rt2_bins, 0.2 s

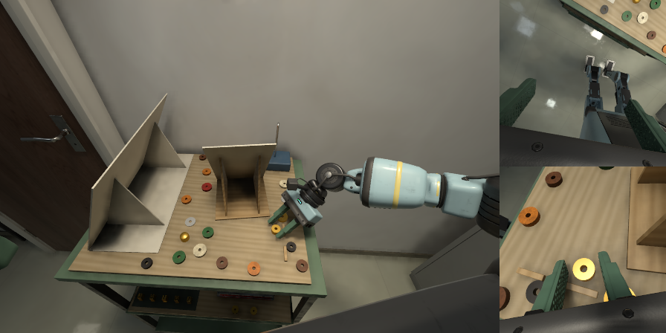R 429 -157 33, -13 70 -70, 98 20 1, 39. L 260 240 388, 0 0 -100, 0 -100 0, 110. Base. Head -12 43. Camera 139 -17 561, 72 -15 -68, -21 -98 0

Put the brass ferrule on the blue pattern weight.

0 128 128 127 128 128 128 165 128 128 128 128 128 128 0 128 128 128 128 128
